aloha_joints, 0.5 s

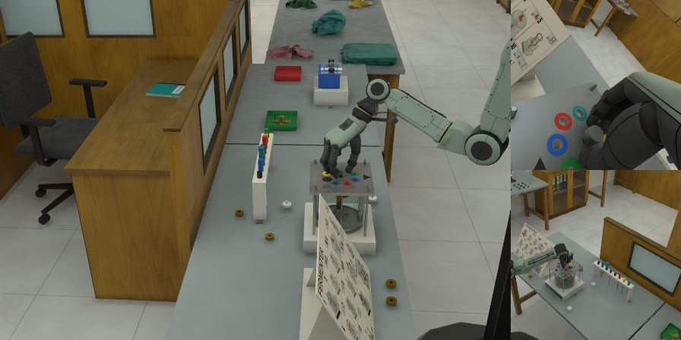R joints 51 3 109 33 -89 -52, 456 -262 237, 4 2 -100, 99 13 4, 32, tips 20 31 149, 31 82 150, 8 82 149, -13 49 80. Torso joints 838. Base. Camera 1150 1223 1151, -24 -84 -49, -96 29 -3
[0.884, 0.055, 1.901, 0.577, -1.561, -0.902, 0.28, 0.020, 0.031, 0.149, 0.031, 0.082, 0.150, 0.008, 0.082, 0.149, -0.013, 0.049, 0.080, 0.838, 0.000, 0.000, 0.000]

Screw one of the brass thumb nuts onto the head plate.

[0.868, 0.082, 2.032, 0.540, -1.661, -0.764, 0.36, 0.020, 0.026, 0.149, 0.031, 0.087, 0.150, 0.008, 0.087, 0.150, -0.013, 0.049, 0.079, 0.838, 0.000, 0.000, 0.000]
